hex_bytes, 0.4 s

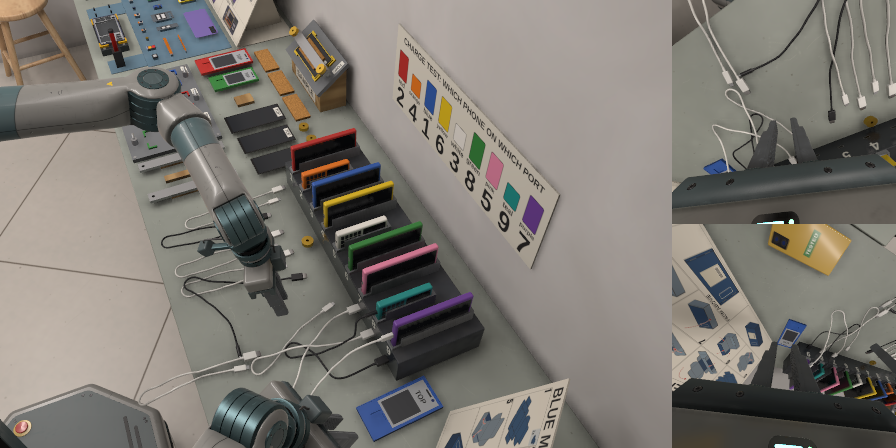R 6 912 383, 41 85 33, -63 0 78, 25. L -112 1044 702, 21 98 2, -9 0 100, 25. Base. Camera 1122, 0 75 66, 100 0 0

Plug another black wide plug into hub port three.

800800800800800800CE768CB538277E28E8755CDF800800800
